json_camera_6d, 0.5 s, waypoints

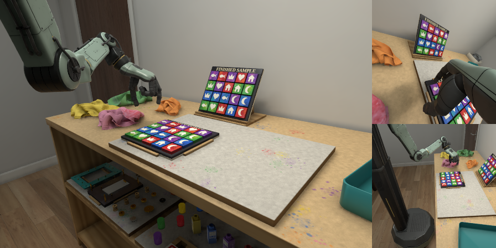R -155 -92 987, 9 93 37, 100 -9 -2, 45, tips 19 12 149, 19 100 150, 8 52 89, -14 48 80. Base. Camera 348, -5 -94 -33
{"arm": {"position": [-0.155, -0.092, 0.987], "rotation": [-0.019, -0.366, 0.930, 0.996, -0.093, -0.017], "gripper": 0.045, "thumb": [0.019, 0.012, 0.149], "index": [0.019, 0.100, 0.150], "middle": [0.008, 0.052, 0.089], "ring": [-0.014, 0.048, 0.080]}, "base": [0.000, 0.000, 0.000]}

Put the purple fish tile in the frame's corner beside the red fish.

{"arm": {"position": [-0.171, -0.123, 0.984], "rotation": [-0.170, -0.316, 0.933, 0.984, -0.101, 0.145], "gripper": 0.046, "thumb": [0.019, 0.011, 0.149], "index": [0.019, 0.101, 0.150], "middle": [0.008, 0.052, 0.089], "ring": [-0.014, 0.048, 0.080]}, "base": [0.000, 0.000, 0.001]}
